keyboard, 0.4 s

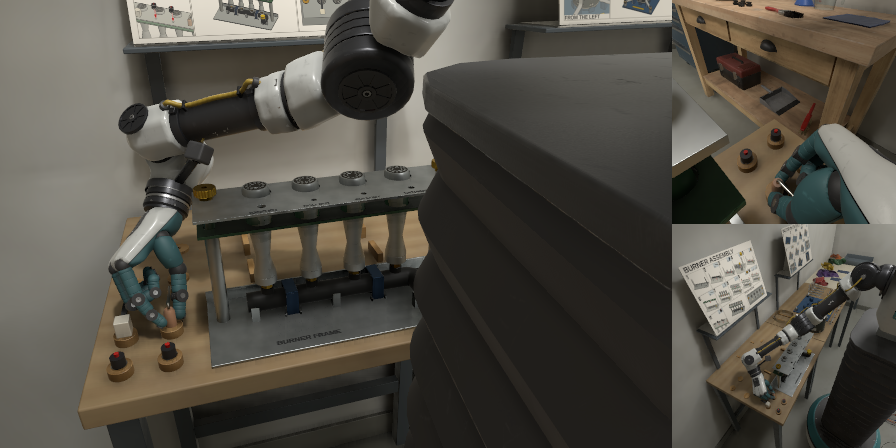R -221 366 499, 37 84 -40, -74 0 -67, 2, tips 15 33 124, 16 57 125, 6 44 71, -10 40 63, -21 39 57. Base. Camera 393, -1 44 90, 100 2 0

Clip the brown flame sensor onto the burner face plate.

> r26 s3 q1 x2 thumb 1 1 0 index 0 -1 1 middle 0 0 -5 ring 0 0 -4 little 0 1 -3
